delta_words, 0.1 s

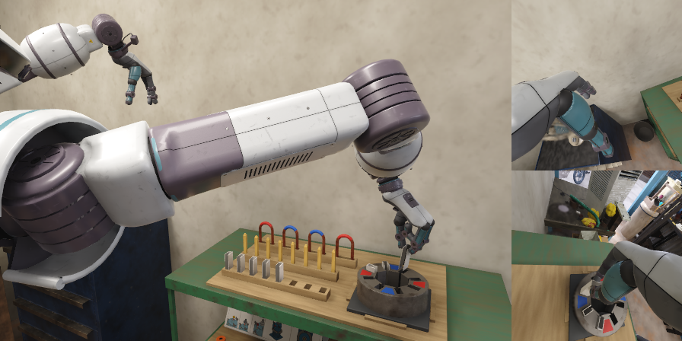R 418 414 898, -2 98 21, 54 19 -82, 2, tips 21 41 153, 24 72 155, 9 55 79. L -414 -10 1265, 0 100 0, -30 0 -95, 119, tips 21 14 152, 30 -130 154, 6 -130 154. Base. Camera 582, -1 20 98, 100 3 0

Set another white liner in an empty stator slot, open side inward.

R down 4 near 3 tipaway 1 tipleft 1 close 1t501509498i501492497m500500500 L right 0 B500500500
